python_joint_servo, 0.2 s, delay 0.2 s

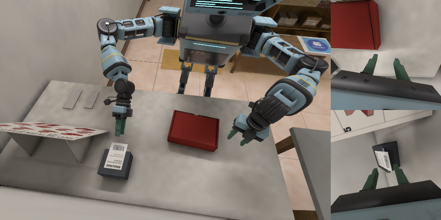R joints 141 56 -122 98 -140 33 -18, 707 -343 115, 84 7 -54, -53 -4 -84, 44. L joints 136 27 -95 70 -79 84 28, 653 159 163, 14 -14 -98, 27 96 -10, 46. Torso joints 316. Base. Camera 945 -92 770, -52 -9 -85, -20 98 1
right.servo_j([2.453, 0.975, -2.121, 1.704, -2.441, 0.583, -0.308])
right.gripper.move(0.044)
left.servo_j([2.368, 0.472, -1.653, 1.227, -1.384, 1.459, 0.484])
left.gripper.move(0.046)
torso.move(0.316)
base.move(0.000, 0.000, 0.000)

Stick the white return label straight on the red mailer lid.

right.servo_j([2.417, 0.940, -2.110, 1.650, -2.446, 0.564, -0.299])
left.servo_j([2.367, 0.471, -1.653, 1.223, -1.383, 1.459, 0.482])
